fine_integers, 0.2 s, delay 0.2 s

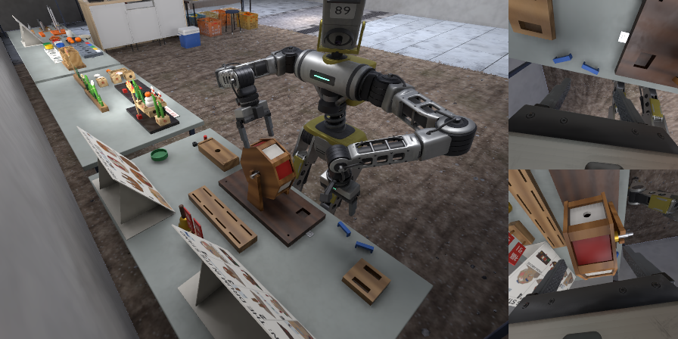R 432 10 281, 0 37 -93, -100 -4 -2, 104. L 356 326 153, -25 6 -97, -3 -100 -5, 80. Base. Camera 953 629 800, -49 -60 -63, -77 64 -1
43176,1041,28062,-20593,19641,3761,10380,35628,32581,15334,-30583,427,3910,7965,0,0,0

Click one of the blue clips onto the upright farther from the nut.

43349,-4101,31625,-25055,15290,1958,10380,31883,34174,7251,-30008,3615,6248,7965,18,2,0
